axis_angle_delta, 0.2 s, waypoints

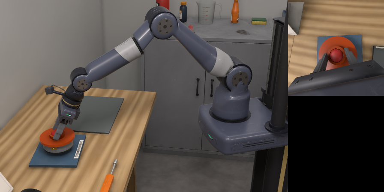R 742 -2 88, 47 -2 -88, -3 -100 1, 55. Base. Camera 731 1311 864, -21 -87 -45, -97 24 -2

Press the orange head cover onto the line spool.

position: 0.0 -0.1 -0.2; gripper: 4.5
base: 0.0 0.0 0.0
